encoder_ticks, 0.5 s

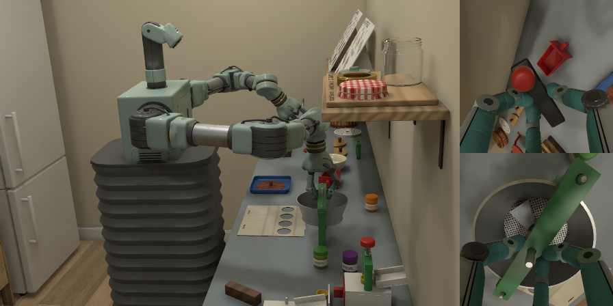R joints 89 22 -94 92 -126 101 42, 533 -75 157, 6 0 -100, -100 5 -6, 20, tips 0 -24 146, 7 13 141, -6 13 141. L joints 90 70 -86 131 -160 106 -98, 496 375 255, 59 23 -78, -42 -74 -53, 12, tips 0 22 146, 6 -9 141, -5 -9 140. Torso joints 451. Base. Camera 474 -1636 800, -13 94 -30, 99 12 -6
3062,2300,975,3096,613,3201,2523,20,0,-24,146,7,13,141,-6,13,141,3071,2845,1065,3544,227,3251,928,12,0,22,146,6,-9,141,-5,-9,140,451,0,0,2048

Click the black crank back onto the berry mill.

3124,2338,978,3165,607,3231,2537,48,0,-40,147,30,20,146,-29,20,145,3105,2637,1074,3523,302,3411,1012,18,0,-12,126,-17,10,118,16,11,118,451,0,0,2048
